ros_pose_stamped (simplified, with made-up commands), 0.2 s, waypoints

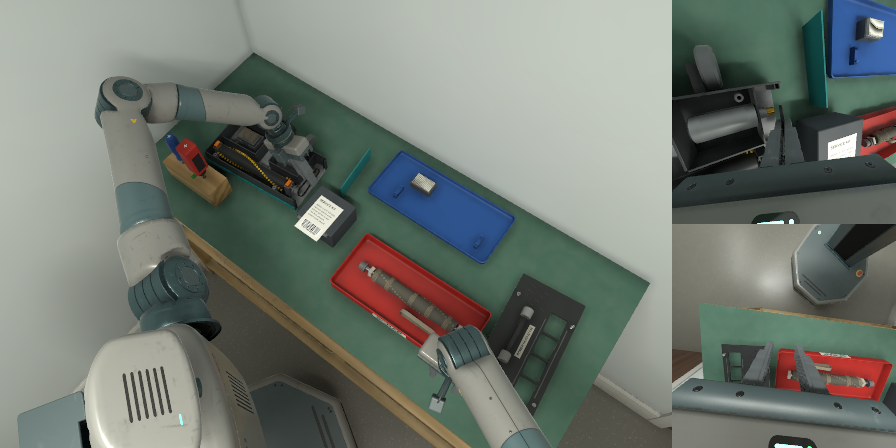R 504 -41 183, 0 0 -100, -50 86 0, 40. L 422 602 41, 24 -33 -91, 53 -74 41, 4. Base. Camera 299 -163 1297, 10 44 -89, 93 -35 -7
right_pose: {position: {x: 0.5038, y: -0.0409, z: 0.1833}, orientation: {x: -0.260, y: 0.966, z: 0.000, w: 0.002}}
right_gripper: {position: 0.0399}
left_pose: {position: {x: 0.4222, y: 0.6022, z: 0.0411}, orientation: {x: 0.931, y: 0.299, z: 0.065, w: 0.200}}
left_gripper: {position: 0.0036}
base: {forward: 0.0000, left: 0.0000, turn_left: 0.000}

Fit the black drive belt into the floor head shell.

right_pose: {position: {x: 0.5037, y: -0.0410, z: 0.1834}, orientation: {x: -0.260, y: 0.966, z: 0.000, w: 0.002}}
left_pose: {position: {x: 0.4192, y: 0.6068, z: 0.0357}, orientation: {x: 0.931, y: 0.299, z: 0.065, w: 0.199}}
left_gripper: {position: 0.0000}
